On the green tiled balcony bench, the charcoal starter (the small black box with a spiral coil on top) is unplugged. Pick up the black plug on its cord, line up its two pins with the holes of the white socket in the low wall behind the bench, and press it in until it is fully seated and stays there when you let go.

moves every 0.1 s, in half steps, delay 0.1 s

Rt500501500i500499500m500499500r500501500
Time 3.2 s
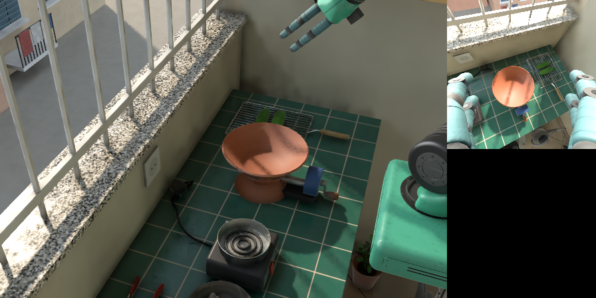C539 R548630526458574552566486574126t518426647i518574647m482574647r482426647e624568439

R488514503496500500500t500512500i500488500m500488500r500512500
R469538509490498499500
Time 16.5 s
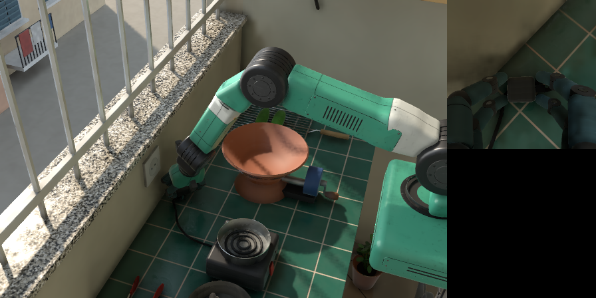C539 R471758529480587544591500542035t518475646i518526647m482527647r482473646e523641486

Rt500520492i500471487m500469487r500530487
R500502500t500533482i500453471m500451470r500548471
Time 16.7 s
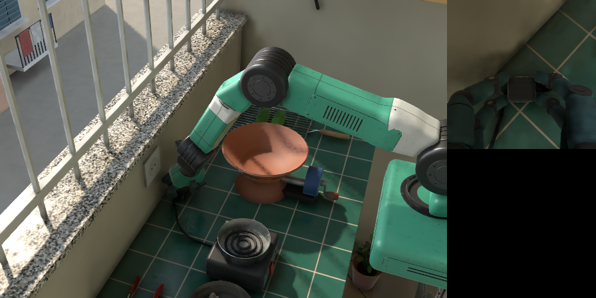C539 R471758529480587544591500542030t518477647i518523647m482526647r482474647e523641486

Rt500535479i500451465m500447463r500554463
Rt500534479m500448464
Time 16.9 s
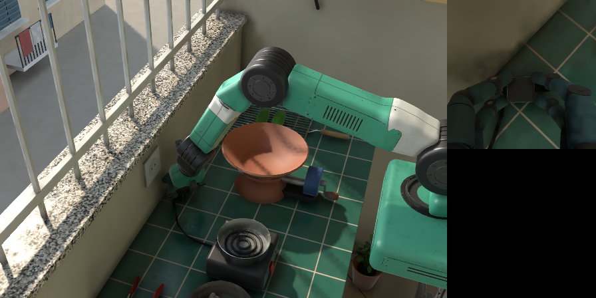C539 R471758529480587544591500542023t519481645i518520645m482524646r482475646e523641486

Rr500553464
hold
hold
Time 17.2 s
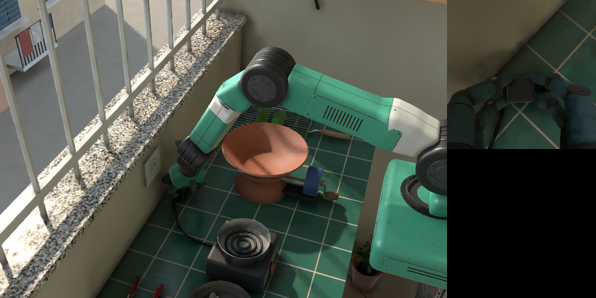C539 R471758529480587544591500542023t519481645i518520645m482524646r482475646e523641486

R507476491
R514450482500494498500
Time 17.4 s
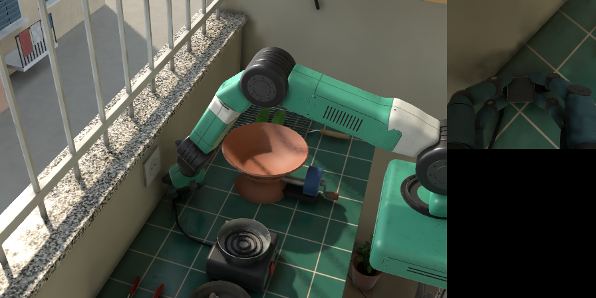C539 R471758529480587544591500542023t519481645i518520645m482524646r482475646e523641486

R522430478504474496500
R528436477507450489500
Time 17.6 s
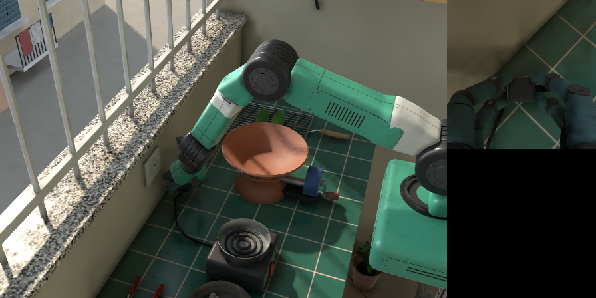C539 R472752527479587544589499545023t519481645i518520645m482524646r482475646e524636485

R522448484511432485500
R513460491511424485500
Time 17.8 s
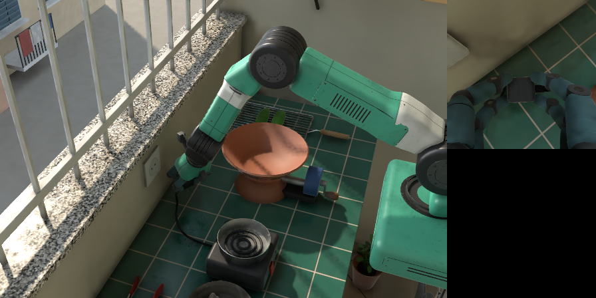C539 R475746525474587542579494561023t519481645i518520645m482524646r482475646e527628485

R503470494513422485500
R500474496513422485500
